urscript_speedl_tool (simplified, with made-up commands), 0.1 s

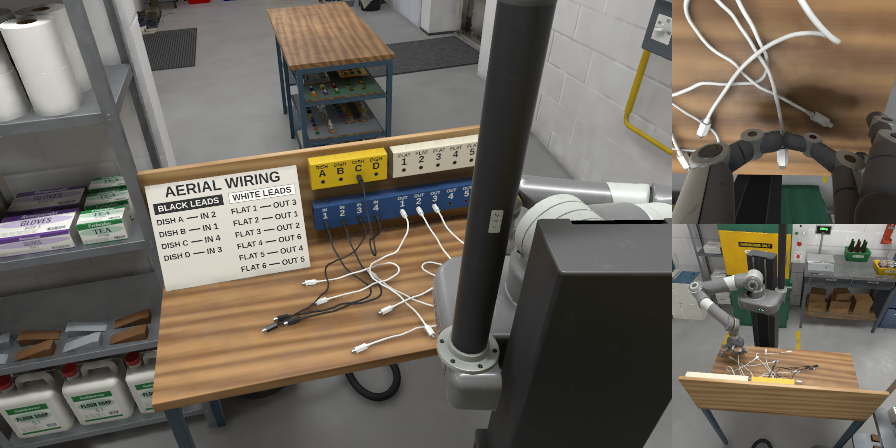R 349 894 935, 0 100 0, 99 0 17, 0, tips 0 -13 159, 30 111 168, 0 8 161, -30 110 168. Base. Camera 944, -3 59 80, 100 4 0

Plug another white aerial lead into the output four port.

speedl(in_tool([0.022, 0.005, -0.127, -0.14, -0.01, -0.48]), a=5)
rq_move(255)
set_thumb([0.000, 0.010, 0.000])
set_index([0.000, -0.014, 0.012])
set_middle([0.000, -0.010, -0.005])
set_ring([0.000, -0.015, 0.010])
set_base([0.000, 0.000, 0.00])
